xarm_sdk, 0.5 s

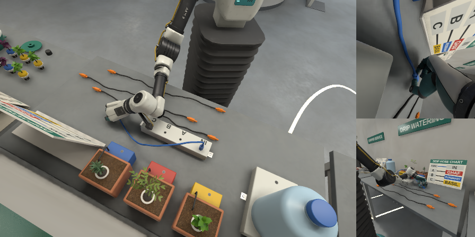R 356 -569 3, -65 -28 -70, 46 -89 -7, 6, tips 18 31 106, 18 62 108, 7 43 74, -10 40 66, -22 39 60. Base. Camera 840 -390 681, -54 13 -83, 10 99 9
arm.set_servo_cartesian([355.8, -568.7, 3.4, -174.1, 44.9, 31.5])
arm.set_gripper_position(58)
arm.move_thumb(17.5, 31.0, 106.2)
arm.move_index(18.3, 61.8, 107.7)
arm.move_middle(6.7, 43.3, 74.1)
arm.move_ring(-9.8, 40.1, 65.8)
arm.move_little(-21.5, 39.3, 59.5)
base.move(0.0, 0.0, 0.0)

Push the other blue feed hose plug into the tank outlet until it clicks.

arm.set_servo_cartesian([355.8, -568.7, 3.6, -174.1, 44.9, 31.5])
arm.set_gripper_position(0)
arm.move_thumb(19.4, 43.6, 100.2)
arm.move_index(21.0, 48.0, 100.7)
arm.move_middle(6.7, 43.3, 71.1)
arm.move_ring(-9.8, 40.1, 62.8)
arm.move_little(-20.5, 39.3, 56.5)
base.move(0.0, -0.1, 0.0)
